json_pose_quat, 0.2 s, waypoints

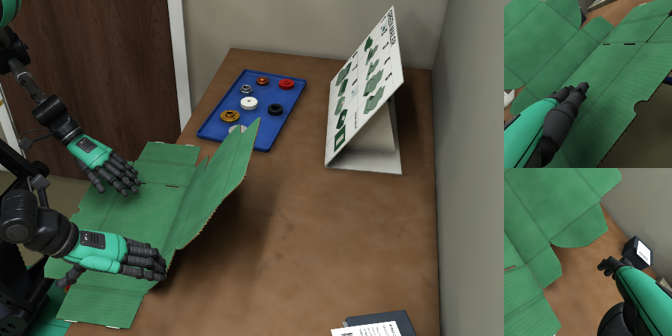R 516 -265 909, -1 0 -100, 89 46 -1, 96, tips 16 -36 107, 21 130 107, 4 131 108, -13 131 104, -31 125 83. L 309 79 778, 14 -4 -99, -95 29 -15, 29, tips 55 -104 74, 27 -144 97, 5 -153 102, -17 -145 97, -39 -121 88. Base. Camera 887 -799 1656, -17 75 -64, 97 22 0
{"right": {"position": [0.516, -0.265, 0.909], "rotation": [0.006, -0.519, -0.855, 0.001], "gripper": 0.096, "thumb": [0.016, -0.036, 0.107], "index": [0.021, 0.130, 0.107], "middle": [0.004, 0.131, 0.108], "ring": [-0.013, 0.131, 0.104], "little": [-0.031, 0.125, 0.083]}, "left": {"position": [0.309, 0.079, 0.778], "rotation": [0.043, -0.593, 0.802, -0.059], "gripper": 0.029, "thumb": [0.055, -0.104, 0.074], "index": [0.027, -0.144, 0.097], "middle": [0.005, -0.153, 0.102], "ring": [-0.017, -0.145, 0.097], "little": [-0.039, -0.121, 0.088]}, "base": [0.000, 0.000, 0.000]}

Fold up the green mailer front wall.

{"right": {"thumb": [0.015, -0.037, 0.106], "index": [0.021, 0.130, 0.106], "middle": [0.004, 0.131, 0.109], "little": [-0.031, 0.125, 0.084]}, "left": {"position": [0.310, 0.079, 0.778], "thumb": [0.056, -0.104, 0.074], "index": [0.027, -0.143, 0.097], "ring": [-0.017, -0.144, 0.098], "little": [-0.040, -0.123, 0.085]}, "base": [-0.013, 0.000, -0.002]}
